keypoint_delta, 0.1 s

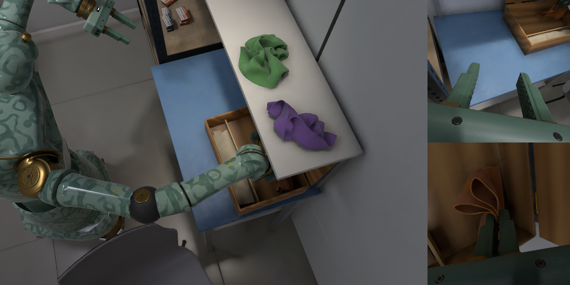R 200 1047 360, 49 85 19, 79 -53 31, 4. L -261 858 736, 80 57 -18, -22 0 -98, 49. Base. Camera 1144, 0 92 40, 100 0 0

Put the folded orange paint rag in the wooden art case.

R500502500500500501494506498 L500500500 B500500500
